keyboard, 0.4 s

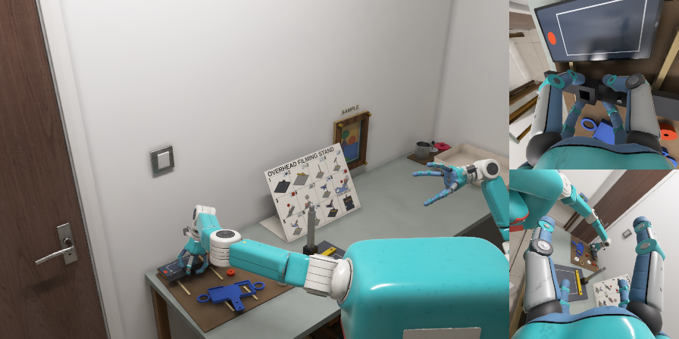R 535 849 1463, -95 7 -30, -30 -1 95, 126, tips 0 -73 123, 72 0 123, 0 72 123, -72 0 123. L -261 1207 1510, -28 94 -19, 15 23 96, 38, tips 0 25 122, 26 0 122, 0 -26 122, -26 0 122. Base. Camera 1253, -1 47 88, 100 3 0

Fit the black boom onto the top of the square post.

L> d36 r45 w9 i9 e11 l1 x15
